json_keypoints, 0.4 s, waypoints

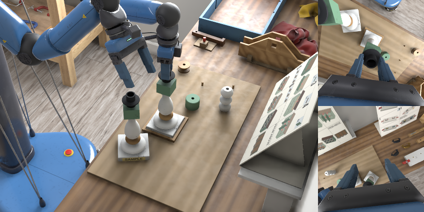R 664 -142 455, 50 -15 -85, -29 -96 0, 74. L 636 97 279, 0 1 -100, -25 97 1, 41. Base. Camera 1120 -967 1267, -31 64 -70, 90 44 1
{"right": {"points": [603.5, -124.4, 556.5, 677.5, -97.3, 454.6, 650.7, -187.3, 454.5]}, "left": {"points": [636.1, 95.8, 398.6, 628.2, 126.2, 278.9, 643.4, 67.4, 278.4]}, "base": [0.0, 0.0, 0.000]}

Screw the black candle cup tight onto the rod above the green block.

{"right": {"points": [603.8, -124.3, 556.4, 677.7, -97.2, 454.4, 650.9, -187.2, 454.3]}, "left": {"points": [635.4, 95.9, 398.4, 607.7, 108.4, 278.4, 663.9, 85.5, 278.4]}, "base": [0.0, -0.6, 0.001]}
